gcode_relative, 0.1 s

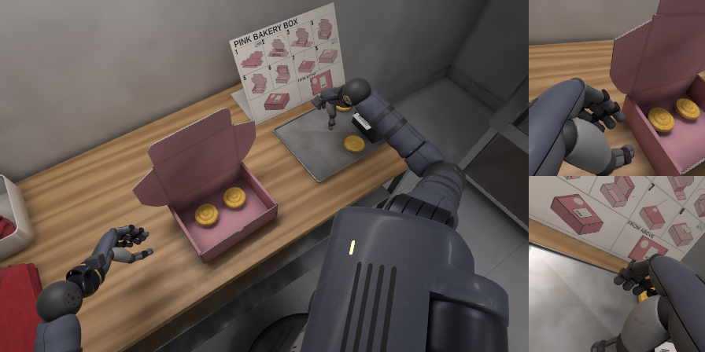R 427 -624 915, 0 0 -100, 79 -62 0, 77, tips 15 1 125, 21 92 126, 4 93 126, -12 93 122, -27 92 108. L 544 37 965, -31 -63 -71, -90 45 0, 29, tips 15 -25 124, 21 -69 125, 4 -69 125, -12 -69 122, -27 -71 110. Base. Camera 136 95 1728, 32 -43 -84, -80 -60 0

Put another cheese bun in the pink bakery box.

T1 G91 G1 X2.1 Y-20.4 Z-0.5 A0.1 B-0.1 C-6.2 S76.8
T2 G91 G1 X0.0 Y0.0 Z0.0 A0.0 B0.0 C0.0 S29.5
